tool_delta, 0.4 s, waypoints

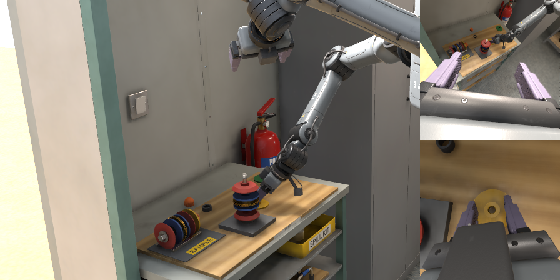R 98 799 1837, -61 76 24, 36 0 93, 48. L 86 222 1244, -7 54 84, 99 -9 14, 94. Base. Camera 835, -2 30 95, 100 7 0

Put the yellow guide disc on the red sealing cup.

R500500500500500500462 L500500500
